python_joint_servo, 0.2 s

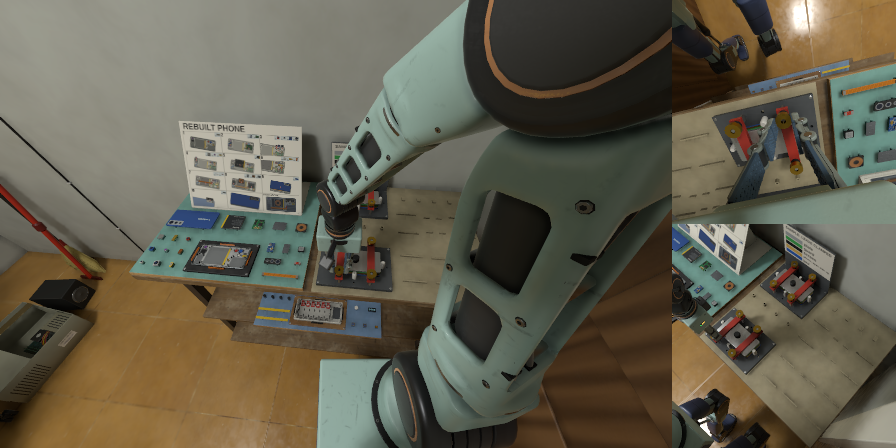R joints -7 9 18 138 -10 30 37, 334 126 78, 7 0 -100, 7 100 0, 25. Torso joints 369. Base. Head 0 49. Camera -2 135 638, 66 0 -75, 0 -100 0
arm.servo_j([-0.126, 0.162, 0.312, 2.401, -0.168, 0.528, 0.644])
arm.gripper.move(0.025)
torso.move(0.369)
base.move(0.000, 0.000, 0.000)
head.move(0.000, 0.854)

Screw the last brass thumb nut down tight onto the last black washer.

arm.servo_j([-0.232, 0.169, 0.218, 2.385, -0.177, 0.555, 1.188])
arm.gripper.move(0.020)
